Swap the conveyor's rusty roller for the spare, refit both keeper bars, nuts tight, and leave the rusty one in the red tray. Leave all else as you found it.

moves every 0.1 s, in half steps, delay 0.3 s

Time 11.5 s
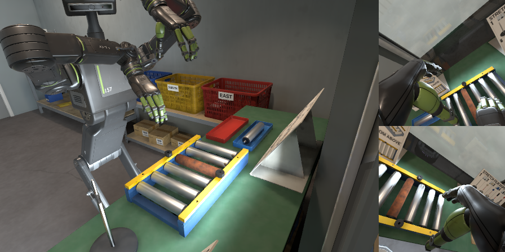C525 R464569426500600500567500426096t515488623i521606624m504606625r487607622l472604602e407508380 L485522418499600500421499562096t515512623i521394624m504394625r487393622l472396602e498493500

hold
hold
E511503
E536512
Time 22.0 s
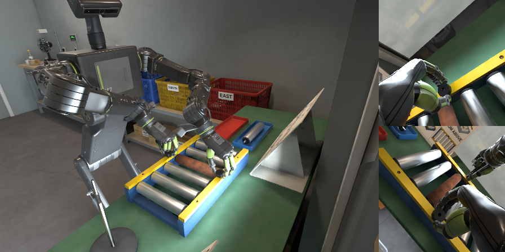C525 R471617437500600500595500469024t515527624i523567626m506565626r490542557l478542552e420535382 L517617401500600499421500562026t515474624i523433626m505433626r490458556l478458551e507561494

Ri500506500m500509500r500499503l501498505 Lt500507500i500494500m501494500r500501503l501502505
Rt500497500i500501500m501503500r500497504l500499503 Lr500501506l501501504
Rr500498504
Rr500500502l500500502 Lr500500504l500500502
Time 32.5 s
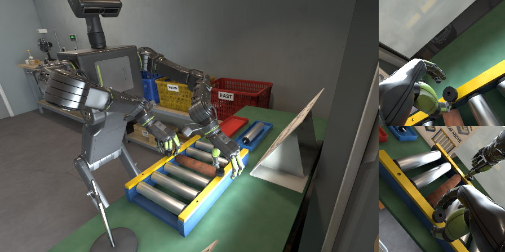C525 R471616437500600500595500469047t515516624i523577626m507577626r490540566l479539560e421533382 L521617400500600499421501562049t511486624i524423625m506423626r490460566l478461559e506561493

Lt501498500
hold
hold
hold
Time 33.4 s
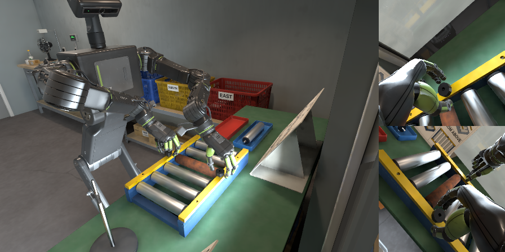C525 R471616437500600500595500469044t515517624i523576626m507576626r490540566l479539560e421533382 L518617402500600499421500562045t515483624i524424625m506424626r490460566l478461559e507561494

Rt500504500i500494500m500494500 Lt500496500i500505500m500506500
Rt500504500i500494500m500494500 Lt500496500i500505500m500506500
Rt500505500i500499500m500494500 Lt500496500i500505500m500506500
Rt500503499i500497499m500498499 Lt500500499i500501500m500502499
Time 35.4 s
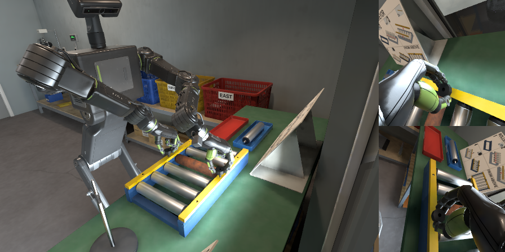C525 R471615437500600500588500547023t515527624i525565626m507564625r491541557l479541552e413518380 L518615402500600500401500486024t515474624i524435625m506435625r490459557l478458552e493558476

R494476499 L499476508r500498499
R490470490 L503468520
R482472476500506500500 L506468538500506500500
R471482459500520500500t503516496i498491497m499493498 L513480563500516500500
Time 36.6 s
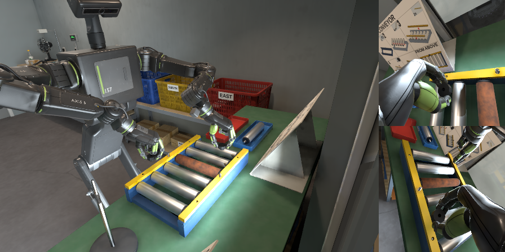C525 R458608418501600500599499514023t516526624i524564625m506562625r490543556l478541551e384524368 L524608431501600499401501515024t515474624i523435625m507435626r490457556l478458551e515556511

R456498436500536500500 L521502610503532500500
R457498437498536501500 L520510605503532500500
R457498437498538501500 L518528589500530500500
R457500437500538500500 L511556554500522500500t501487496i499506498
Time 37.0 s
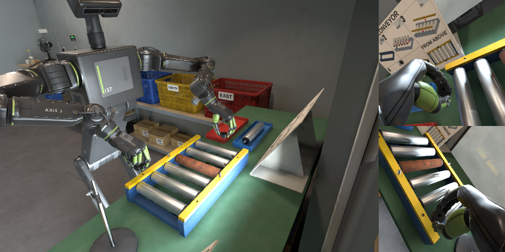C525 R447608403501600500599499484023t516526624i524565625m506562625r490543556l478541551e364532367 L530609458501600499409501542024t515474624i524435625m507435626r490457556l478458551e518553542

R458508439500536500500t501516496m500494498 L504576522501514502500t501485496i499507498
R465526444500536500500 L501578504
R473546458500534500500 L500568500500502500500e500520490
R485562481498524501500 L498554501t501486497i499505499
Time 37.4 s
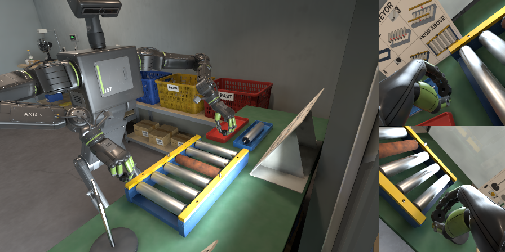C525 R439608391501600500592500461023t516526624i524565625m506562625r490543556l478541551e349535370 L533615473501600500418501558024t515474624i524435625m507435626r490457556l478458551e512552563

R495570496498514501500 L498542501t501490498i499504499m499506498
R498566504 L498532501
R498556504 L498520501
R497548502500500500500 L498508501
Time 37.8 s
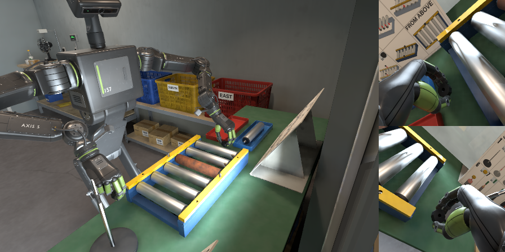C525 R433620382500600500580500440023t516526624i524564625m506563626r490543556l478541551e347539370 L533632473500600500420500560024t515474624i524435625m507435625r490457556l478458551e512556561

R498538501
R500528503 L498498501
R498518501
R498508501
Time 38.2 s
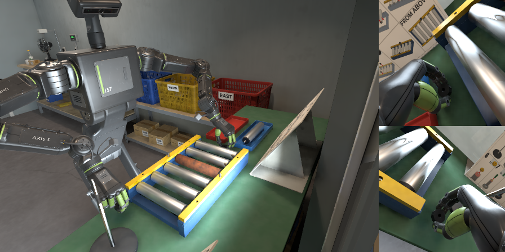C525 R433631382500600500579500439023t516526624i524564625m506563626r490543556l478541551e353544369 L533636473500600500420500560024t515475624i523435625m506435625r490457556l478458551e512559560

hold
hold
hold
hold
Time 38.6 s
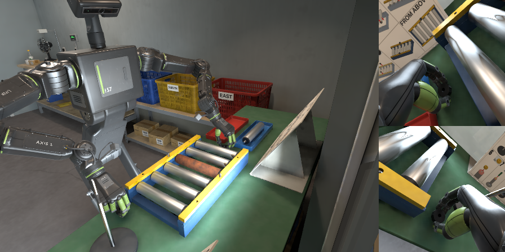C525 R433636382500600500579500439023t516526624i524564625m506563626r490543556l478541551e355546369 L533636473500600500420500560024t515475624i523435625m506435625r490457556l478458551e512559560

hold
L501498502
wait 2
Rt500516495m500494497
hold
Rt500510498i499494499m500496499 Lt500493499i500503500m500503499
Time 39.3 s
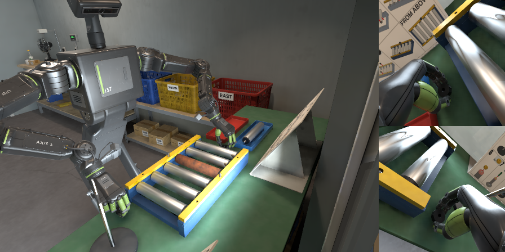C525 R433636382500600500579500439023t516526624i524564625m506563626r490543556l478541551e355546369 L533636473500600500420500560024t515475624i523435625m506435625r490457556l478458551e512559560

Rt501502500i500499500m500499500 Lt500499500i500501500m500501500
Rt501498500i500502500m500501500 Lt500502500i500498500m500498500
Rt501496500i500504500m500503500 Lt500504500i500496500m500496500
Rt501494500i500508500m500510500r500499501l500499501 Lt500505500i500493500m500492500r500501501l500501501
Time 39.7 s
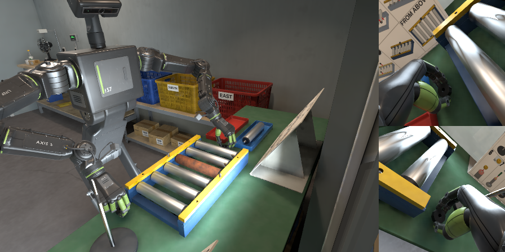C525 R433636382500600500579500439023t514526624i524565625m506563625r490543556l478541551e355546369 L533636473500600500420500560025t515475624i523435625m506435626r490457556l478458551e512559560

Rr500499502l501498503 Lr500501502l500500503
Rt500499500r500498506l500498505 Lt500501500r500502506l501502505
Rm500501499r500499504 Lr500501504l500501503
R498490501m500500499r500497504l500500502 L498492501r500503504l501502505
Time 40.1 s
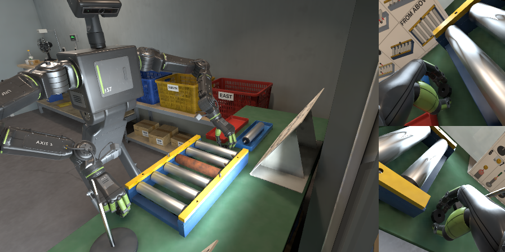C525 R433636382500600500579500439032t515521624i524569626m506567626r490543556l478541551e355546369 L533636473500600500420500560033t515479624i524431626m506431626r490457556l478458551e512559560

R498472501r500498503l501500502 L498474501m500501499r500502503
R500448500r500499503 L498452501t500506500i500493500m500494499r500501503
R498428501 L498434501l500500502
R502414503r500501501l500500502 L498430501500504500500r500500502l500500501
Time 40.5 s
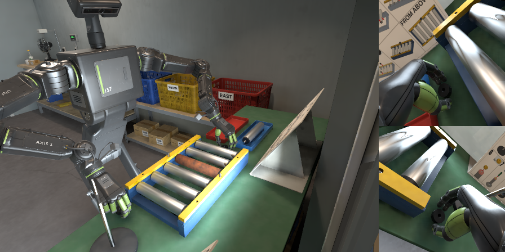C525 R433635382500600500579500439038t515520624i524573626m506573625r490540561l478539556e354546369 L533635473500600500420500560038t515480624i524428626m506426626r490460561l478460556e512559560

R514406505r500501501 L498444501500514500500r500499502
R534412509r500501501l500500502 L500458503500526500500
R565442516r500501501e571472481 L500470503500532500500e496488511
R593472522r500500501e613474477 L502476503500536500500e497474515
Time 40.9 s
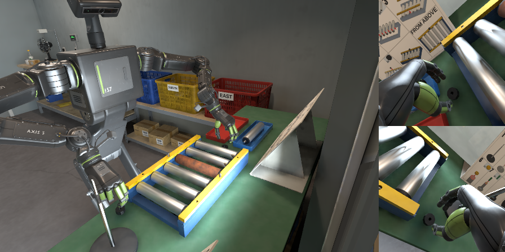C525 R433621382500600500579500438038t515520624i524573626m506573625r490539564l479539558e348541370 L533623473501600500421500561049t514485624i524421626m506421625r490461564l478461560e512554563

R605488523 L504478505501536502500
R608496526 L505474506500536500500
R603500527 L500478507500536500500
R601498526e611498513 L500476507500536500500e496492508
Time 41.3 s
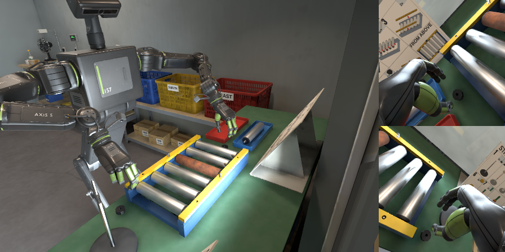C525 R443609384500600500579500439038t515520624i524573626m506573625r490540566l479539560e361536367 L533617473501600500433500574050t515486624i524421626m506421625r490460566l478461560e511549567

R601496523e607496521 L500476507500536500500e498486507
R604496524e605500528 L503478510500536500500
R604496524e598504533 L506478511500536500500e502488499
R601500523e594508541 L506480511500536500500e500500500
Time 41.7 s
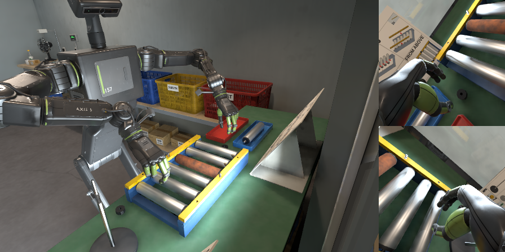C525 R469608389500600500579500438038t515520624i524573626m506573625r490540566l479539560e386535367 L534612474501600500459500591050t515486624i524421626m506420625r490460566l478461560e510546570

R598498523 L507482512500538500500e502504496
R591494521 L508482514500538500500
R582496518 L508484514500536500500
R569500515 L506488511500530500500
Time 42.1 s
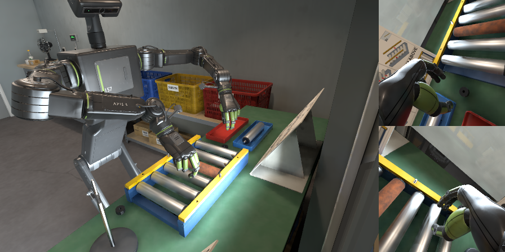C525 R492608394499600500579501438038t515520624i524573626m506573625r490540566l479539560e408535374 L536608476501600500484500599050t515486624i524421626m506420625r490460566l478461560e510543571

R557504512 L501492504500518500500
R547508509
R529516505
R514516505
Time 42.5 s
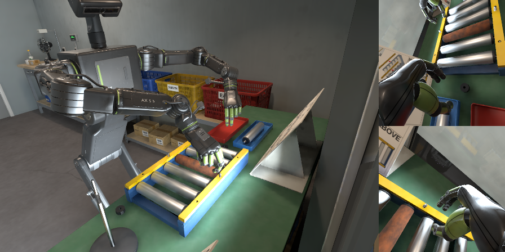C525 R509608398499600500579501439038t515520624i524573626m506573625r490540566l479539560e423538383 L538605479501600499507500600050t515486624i524421626m506420625r490460566l478461560e510544570

R503510500
hold
R497498500
hold
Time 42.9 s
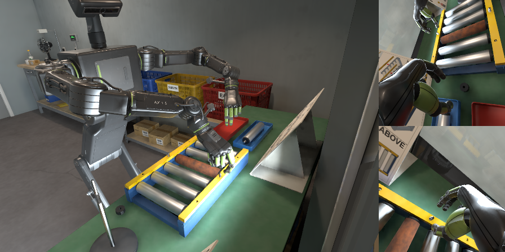C525 R518611400500600500579500438038t515520624i524573626m506573625r490540566l479539560e429541389 L538605479500600500512500599050t515486624i524421626m506420625r490460566l478461560e510544569

hold
hold
hold
L494496499
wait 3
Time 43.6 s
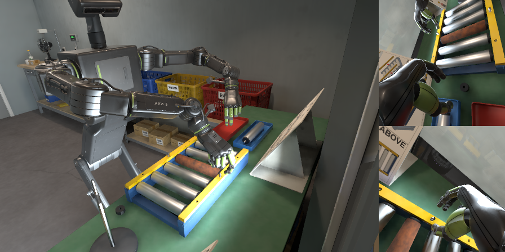C525 R519612400500600500579500438038t515520624i524573626m506573625r490540566l479539560e429542389 L538605479500600500512500599050t515486624i524421626m506420625r490460566l478461560e510544569

R496514498
R496530498
R497538500e507522510
R497534500e507516510
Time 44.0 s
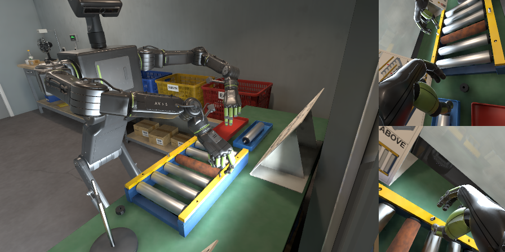C525 R519612400500600500579500439038t515520624i524573626m506573625r490540566l479539560e429542389 L538604479500600500512500599050t515486624i524421626m506420625r490460566l478461560e510544570

R496528501
R496518498
R497510500 L497498500
hold
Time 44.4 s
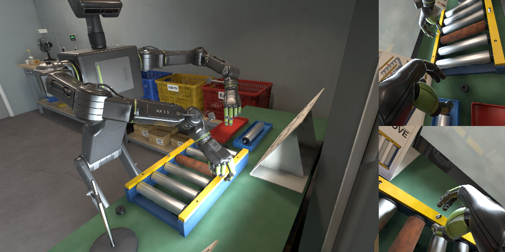C525 R519620400500600500579500439038t515520624i524573626m506573625r490540566l479539560e430545390 L538605479500600500512500599050t515486624i524421626m506420625r490460566l478461560e510544570

hold
Rt500505500i500493499m500496500
hold
Ri500494500m500496500
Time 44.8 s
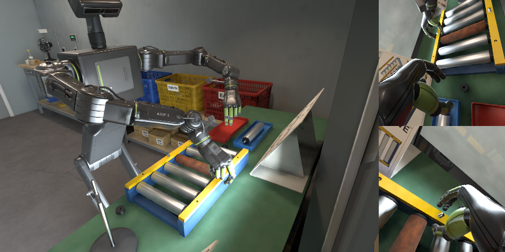C525 R519622400500600500579500439038t515520624i524573626m506573625r490540566l479539560e430547391 L538605479500600500512500599050t515486624i524421626m506420625r490460566l478461560e510544570

Rt499504500i500496500m500496500
Ri500496500m500496500
Rt500504500i500495500m500496500
Rt500504500i500496500m500496500
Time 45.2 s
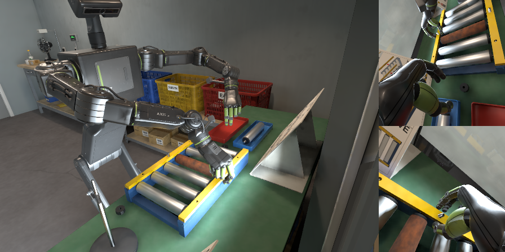C525 R519622400500600500579500439028t516525624i524566625m506569625r490540566l479539560e430547391 L538605479500600500512500599050t515486624i524421626m506420625r490460566l478461560e510544570

Rt500499500i500495500m500496500
Ri499500500m500496500
Rm500496501
Rm500498500
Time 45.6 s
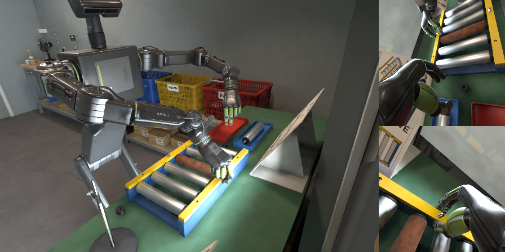C525 R519622400500600500579500439020t515528625i524562626m506564625r490540566l479539560e430547391 L538605479500600500512500599050t515486624i524421626m506420625r490460566l478461560e510544570

Rt501509498i500494498m500497498r500500499l500500499
Rt502518495i499490497m500494496r500500497l501500497
Rt502523493i499488496m499491495
Rr500500497l501501497
Rr500500497l501500497
Rr500500497l500500498
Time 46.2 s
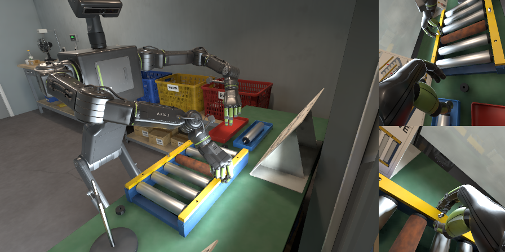C525 R519622400500600500579500438018t515528624i524561625m506561625r490540565l479539559e430547391 L538605479500600500512500599050t515486624i524421626m506420625r490460566l478461560e510544570

Rr500500497l500500498
hold
Rr500501497l500501498
hold
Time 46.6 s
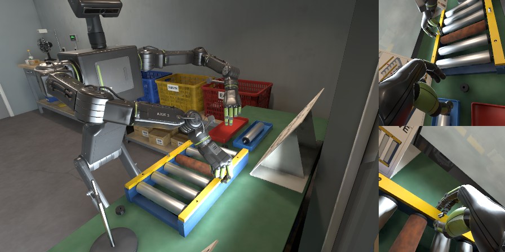C525 R519622400500600500579500438017t515529624i524560625m506561625r491540561l479539555e430547391 L538605479500600500512500599050t515486624i524421626m506420625r490460566l478461560e510544570

R497496500
Rr499501499l500501499
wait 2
R497484500r500501499l500501499
R497474500
R497470500
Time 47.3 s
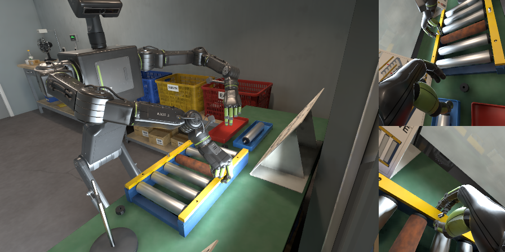C525 R519622400500600500579500438017t515529624i524560625m506561625r490541557l478541552e430547391 L538605479500600500512500599050t515486624i524421626m506420625r490460566l478461560e510544570

R494470499
R496468498
R499468498i497488496m500492497r500501500
R498466494
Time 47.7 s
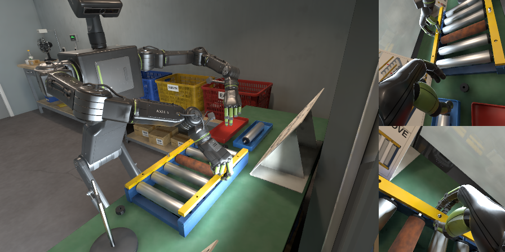C525 R519619400500600500579500439017t515529624i524560625m506561624r490542556l478542551e430545390 L538605479500600500512500599050t515486624i524421626m506420625r490460566l478461560e510544570

R496462485
R495466461e493478490
R494478439
R496488422
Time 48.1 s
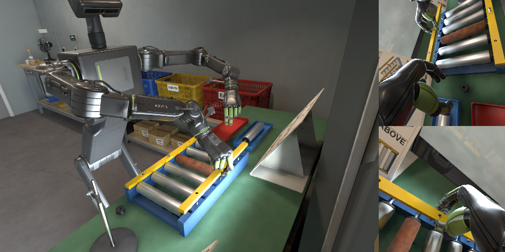C525 R519613399500600500579500439017t515529624i523560625m506561625r490543556l478542551e429542389 L538605479500600500512500599050t515486624i524421626m506420625r490460566l478461560e510544570

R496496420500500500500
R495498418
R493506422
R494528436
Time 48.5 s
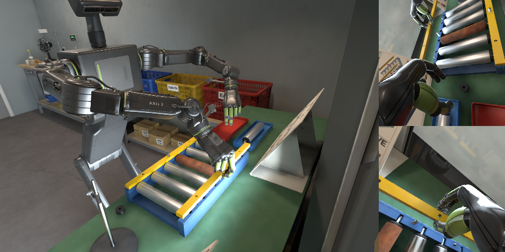C525 R518608388500600500579500439017t515529624i523560625m506561625r490543556l478542551e425540386 L538605479500600500512500599050t515486624i524421626m506420625r490460566l478461560e510543569

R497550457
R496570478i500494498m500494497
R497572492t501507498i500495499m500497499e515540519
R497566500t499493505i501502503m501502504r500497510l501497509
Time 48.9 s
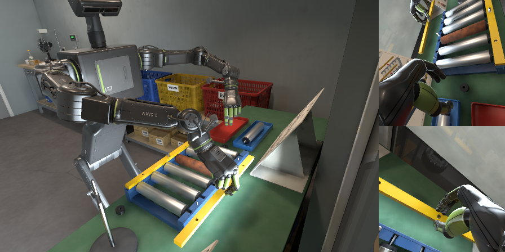C525 R518611372500600500579500439003t515538622i522554623m506557623r490543556l478542551e423543384 L538605479500600500512500599050t515486624i524421626m506420625r490460566l478461560e510543570

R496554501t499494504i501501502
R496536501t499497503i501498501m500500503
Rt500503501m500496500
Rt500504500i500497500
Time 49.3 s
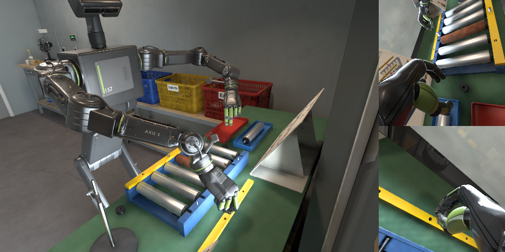C525 R518626369499600500579501439000t516543621i523553624m506553623r490542558l478541553e425552387 L538605479500600500512500599050t515486624i524421626m506420625r490460566l478461560e510544570

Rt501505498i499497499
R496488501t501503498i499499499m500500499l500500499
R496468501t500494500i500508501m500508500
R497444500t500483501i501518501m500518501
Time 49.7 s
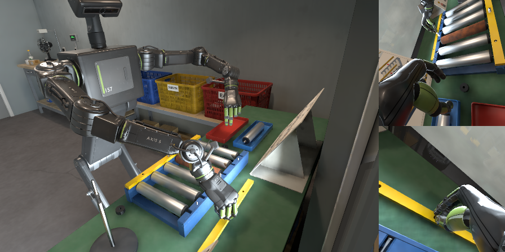C525 R517631369500600500579500439000t515541625i524551625m506552625r490540566l479539560e426555389 L538605479500600500512500599050t515486624i524421626m506420625r490460566l478461560e510544570

R497424500t500480501i500519500m500520501l500500501
R489416511i500515499l500500501
R473418533e477442473
R455436557i500503500
